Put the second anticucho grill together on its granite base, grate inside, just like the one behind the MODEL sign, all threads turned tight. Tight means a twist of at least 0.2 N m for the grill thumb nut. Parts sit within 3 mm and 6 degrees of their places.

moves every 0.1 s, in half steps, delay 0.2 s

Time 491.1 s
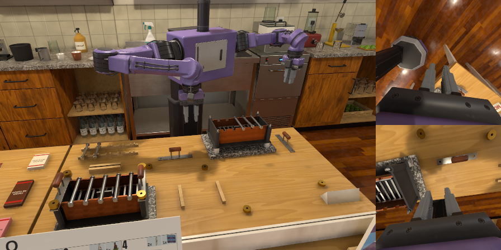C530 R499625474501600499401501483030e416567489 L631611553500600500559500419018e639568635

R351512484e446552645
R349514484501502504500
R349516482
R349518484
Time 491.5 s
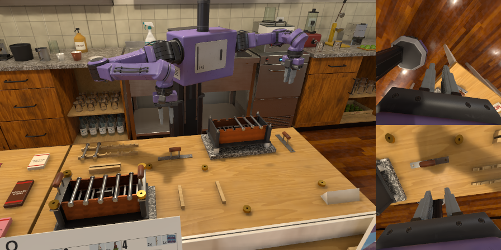C530 R473627471502600499401502483030e401582515 L631611553500600500559500419018e639568635

R349518482
R349518482
R351518483
R351520484
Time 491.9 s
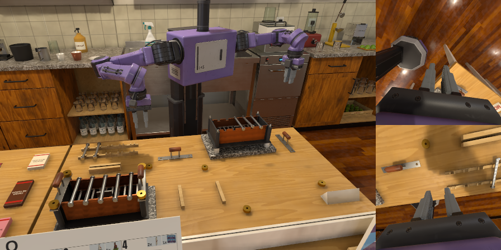C530 R447630468501600500401501484030e398585536 L631611553500600500559500419018e639568635

R351522484499502502500
R352524485
R367528485
R391536488
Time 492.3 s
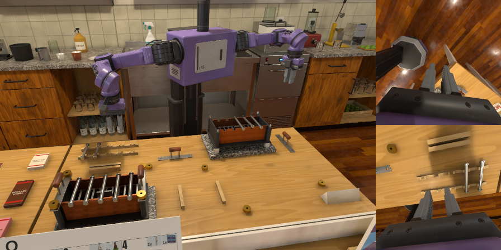C530 R421633465501600500401501484030e398583546 L631611553500600500559500419018e639568635

R426540491
R458536494
R482524499
R494512500
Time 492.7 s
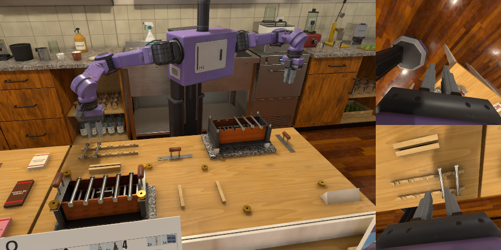C530 R401639463501600500401501485030e398583547 L631611553500600500559500419018e639568635

hold
hold
hold
R502510501
